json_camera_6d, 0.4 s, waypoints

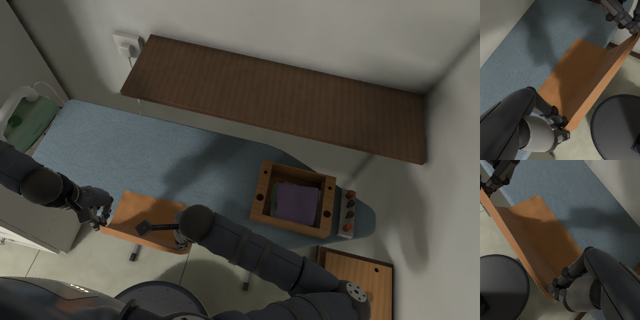R -147 214 816, -15 79 59, -21 -61 77, 0, tips 13 43 124, 23 45 124, 6 50 127, -10 43 56, -22 42 51. L -360 165 827, -19 78 60, -54 43 -73, 0, tips 15 -41 125, 24 -50 125, 7 -47 125, -10 -43 56, -22 -42 51. Base. Camera 1833, 7 -47 -88
{"right": {"position": [-0.147, 0.214, 0.816], "rotation": [-0.967, 0.007, -0.254, -0.206, -0.607, 0.767], "gripper": 0.000, "thumb": [0.013, 0.043, 0.124], "index": [0.023, 0.045, 0.124], "middle": [0.006, 0.050, 0.127], "ring": [-0.010, 0.043, 0.056], "little": [-0.022, 0.042, 0.051]}, "left": {"position": [-0.360, 0.165, 0.827], "rotation": [0.822, 0.457, -0.339, -0.537, 0.426, -0.728], "gripper": 0.000, "thumb": [0.015, -0.041, 0.125], "index": [0.024, -0.050, 0.125], "middle": [0.007, -0.047, 0.125], "ring": [-0.010, -0.043, 0.056], "little": [-0.022, -0.042, 0.051]}, "base": [0.000, 0.000, 0.000]}

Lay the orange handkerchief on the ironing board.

{"right": {"position": [-0.127, 0.144, 0.873], "rotation": [-0.968, 0.008, -0.253, -0.229, -0.447, 0.864], "gripper": 0.000, "thumb": [0.018, 0.066, 0.114], "index": [0.020, 0.037, 0.120], "middle": [0.005, 0.036, 0.119], "ring": [-0.010, 0.043, 0.056], "little": [-0.021, 0.042, 0.052]}, "left": {"position": [-0.341, 0.098, 0.883], "rotation": [0.823, 0.456, -0.338, -0.491, 0.275, -0.826], "gripper": 0.000, "thumb": [0.018, -0.066, 0.114], "index": [0.020, -0.038, 0.121], "middle": [0.005, -0.037, 0.119], "ring": [-0.011, -0.043, 0.056], "little": [-0.022, -0.042, 0.051]}, "base": [0.000, 0.000, 0.000]}
